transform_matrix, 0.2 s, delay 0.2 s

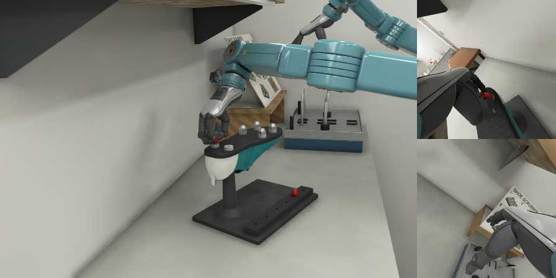R 532 -195 353, 0 0 -100, 100 0 0, 96, tips 15 -12 123, 21 106 124, 4 106 125. L 620 338 196, 0 0 -100, -12 -99 0, 6, tips 17 -31 105, 18 -61 106, 6 -43 72. Base. Camera 197 1125 470, 47 -84 -28, -88 -48 -5
right matrix: 0.000 1.000 0.000 0.532 1.000 0.000 0.000 -0.195 0.000 0.000 -1.000 0.353; gripper: 0.096; thumb: 0.015 -0.012 0.123; index: 0.021 0.106 0.124; middle: 0.004 0.106 0.125
left matrix: 0.993 -0.120 0.002 0.620 -0.120 -0.993 0.000 0.338 0.002 0.000 -1.000 0.196; gripper: 0.006; thumb: 0.017 -0.031 0.105; index: 0.018 -0.061 0.106; middle: 0.006 -0.043 0.072
base: 0.000 0.000 0.000

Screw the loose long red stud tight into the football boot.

right matrix: 0.000 1.000 -0.001 0.532 1.000 0.000 0.001 -0.196 0.001 -0.001 -1.000 0.353
left matrix: 0.959 -0.283 0.001 0.621 -0.283 -0.959 0.002 0.339 0.001 -0.002 -1.000 0.196; gripper: 0.000; thumb: 0.018 -0.035 0.104; index: 0.018 -0.057 0.105; middle: 0.006 -0.043 0.069
